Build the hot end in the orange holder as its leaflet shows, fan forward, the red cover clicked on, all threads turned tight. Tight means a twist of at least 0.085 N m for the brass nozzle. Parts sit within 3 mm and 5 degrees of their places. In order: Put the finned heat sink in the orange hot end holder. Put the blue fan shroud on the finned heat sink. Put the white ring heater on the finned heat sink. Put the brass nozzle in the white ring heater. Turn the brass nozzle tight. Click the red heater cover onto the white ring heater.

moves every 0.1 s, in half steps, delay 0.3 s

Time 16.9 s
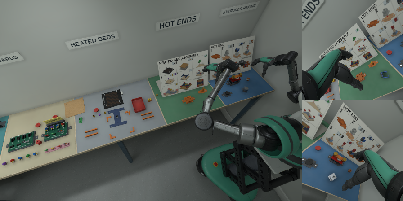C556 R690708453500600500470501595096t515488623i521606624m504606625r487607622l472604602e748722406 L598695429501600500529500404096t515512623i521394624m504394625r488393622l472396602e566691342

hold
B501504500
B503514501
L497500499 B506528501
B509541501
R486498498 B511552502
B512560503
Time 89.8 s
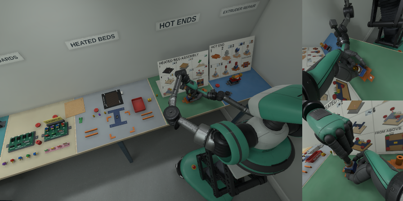C556 R572757427419553474469500595021t517522624i518571625m506545563r490542556l478542551e690746371 L571743427500600500400500496009t516471625i517437626m507457567r491459558l479460553e521698349

L500500500502394499500m500499502r500500502
L503500501502396499500r500500502l501500501e498528474
L500502500502390499500r500500502l501500501e516558492
L500500500502400499500r500500502
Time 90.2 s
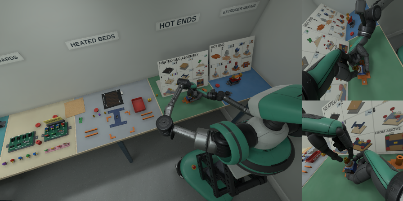C556 R572757427419553474469500595021t517522624i518571625m506545563r490542556l478542551e690746371 L571743427500600499433499426009t516470625i515436626m506457573r490460563l478461558e513696336

L499498503503440501500r500500502
L499498503
hold
hold
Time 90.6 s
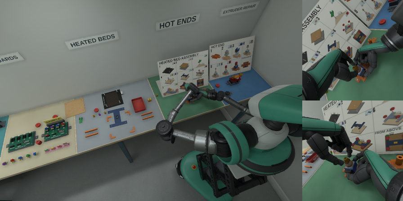C556 R572757427419553474469500595021t517522624i518571625m506545563r490542556l478542551e690746371 L571743427501600500495500400009t515470625i515436626m507456574r490460565l479461559e516705336

hold
Lt499498500i500504500
L500502500500502500500t500495500i501507500
Lt500495500i501507500
Lt500495500i501507500
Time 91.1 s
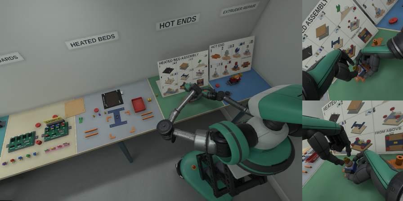C556 R572757427419553474469500595021t517522624i518571625m506545563r490542556l478542551e690746371 L571743427500600501499501400009t515470625i515436626m507456574r490460566l479461559e516705337

Lt500497499i501505498
Lt501490497i502512496m500500498r500500498l500500499
Lt501484494i503518493m500500497r500500497l500500497
L500500500500508500500t502481493i504520492m500500497
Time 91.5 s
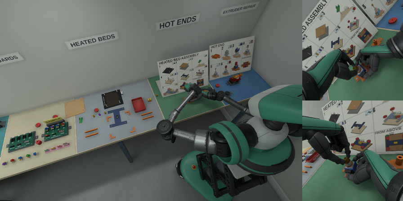C556 R572757427419553474469500595021t517522624i518571625m506545563r490542556l478542551e690746371 L571743427500600501498501400003t515467625i516441627m507456574r490460566l479461559e516705336

L500500500498544501500t502481493i504520492m500500497r500500497
L500500500497584499500m500500497r500500497l501499498
L499498503499604498500t504482494i497518492m500500497l501499498e490476498
L496496506501606497500t504485495i496510495m500500497r500500497l501499498
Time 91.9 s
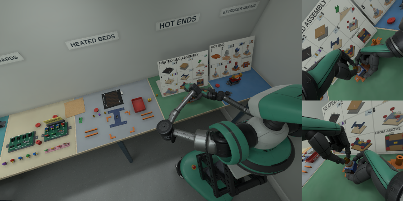C556 R572757427419553474469500595021t517522624i518571625m506545563r490542556l478542551e690746371 L571743427500600500486500401000t514464624i522445626m507456571r490460563l479460556e515704336

L499496507502608499500m500500497l500500498
Rt499532489r500501500 L496498506502612499500i501507497m500500497r500499497l500500498
L498498505501616497500t504503501i498489504m500501500r500499500l500501500
L501498506499618498500i498494504m500500508r500500507l500501506
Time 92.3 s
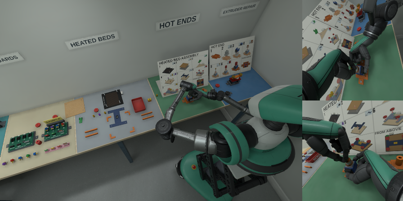C556 R572757427419553474469500595020t520523624i517572625m506545563r490542556l478542551e690746372 L571743426500600499423499436000t511461623i518455621m507456567r490460560l479459554e515701338

L503500505499618498500t504497500i498494502e566480594
L503502505500618500500t503488497i500502499m500500503r500500503l500500503
L503502505500618500500t504480493i502508495m500500497r500500497l501500498
L505502504500616500500t503480493i502511495m500500497r500500498l501500498e585464580
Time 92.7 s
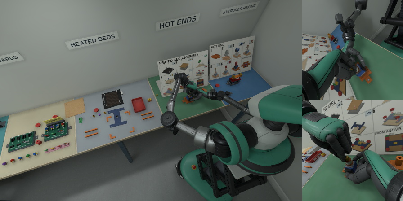C556 R573757427419553474469500595020t520523624i517572625m506545563r490543556l478542551e690746372 L571743427500600500401500512000t513464624i518455623m507457572r490460564l479461558e525701354

Rt498532489i503464486 L504500503498586501500t502485494i500508496
L501498502498542501500t501497499i497497500m500500502r500500502l500500501e530474528
L501500502498512501500t501507500i496487501m500500504l500500502
Lt502509501i498485502r500500502
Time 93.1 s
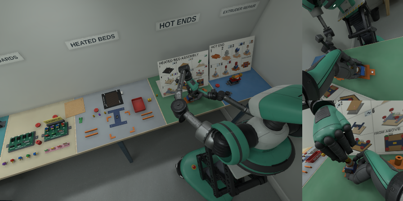C556 R573757427419553474469500595021t518522624i518571625m506545563r490543556l478542551e690746372 L571743427501600501431500573000t515460624i520452624m507456570r490460562l479461556e537696366

L504500503500468500500i497485503r500500502l500500502e477498485
L504500503501422502500i498489502
L497500499500392500500t500502500i499496500
Rt501534488i503466486 L497498499500384500500i500500499
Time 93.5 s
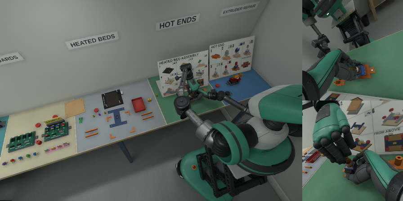C556 R572757427419552474469500595021t517522624i518571625m506545563r490543556l478542551e690746371 L571743427501600500434500575006t515468624i516438625m507456574r490460565l479461559e540693368

L497498499500382500500i500502500
L498498501500380500500
L498500501501382497500e438496413
L500498500502384499500
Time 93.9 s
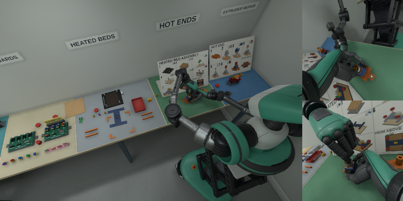C556 R572757427419553474469500595021t516522624i515571625m506545563r490543556l478542551e690746371 L571743427499600500400499507009t515470624i515436625m507456574r490460566l479461559e524697353

R502510499499500498500 L502500499502390499500
L503500501502396499500e478498457
L503500501502400499500t500496500i501505500e495528473
L500500500502392499500t500495500i501506500e510546493
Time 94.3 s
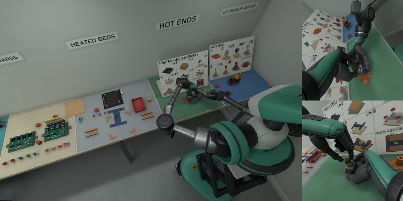C556 R572757427419552474469499595021t516522624i514571625m506545563r490543556l478542551e690746372 L571743427499600499426499433009t515470624i515436626m507456574r490460566l479461559e514695338

L498500501502398499500i501506500
L499498503502436499500t499496500i500503500
Lt500499500i500504499
L498500501501496502500t501491497i501511496m500500499r500500499l500500499
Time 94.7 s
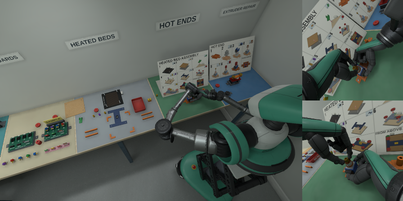C556 R572757427419552474469499595021t516522624i514571625m506545563r490543556l478542551e690746372 L571743427501600500480500402004t515467624i516440626m507456574r490460566l479461559e514700335

Lt502484494i503516493m500500497r500500497l500500497
Rt501534488 L500500500t502480492i503518492l501500497
L500500500498512501500t502481493i503518493m500500497r500500497
L500500500498550501500m500500497r500500497l501499498
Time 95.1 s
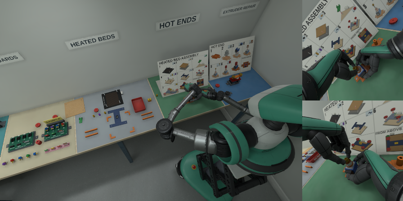C556 R572757427419552474469499595021t516522624i514571625m506545563r490543556l478542551e690746372 L571743427500600501499501400002t515466624i516443625m507456573r490460565l479461558e515702337

L500500500497586499500m500500497l500500498
L498500501499604498500m500500497r500500497l500500498
R503510501 L498500501499606498500m500500497r500500497l500500498
L501498502500608500500
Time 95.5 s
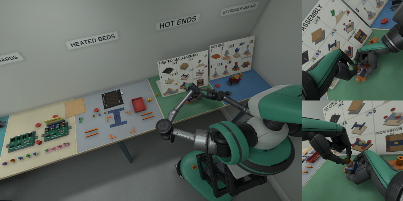C556 R572757427419552474469499595021t516522624i514571625m506545563r490543556l478542551e690746372 L571743427500600500477500403001t516465624i516442625m507456569r491460561l479460556e514701336

L501498502499612498500m500500497r499499498l500499498
L501500502499614498500
L501500502499616498500m500500497l500499498
L500500500499618498500m500499498r500499499e565484588
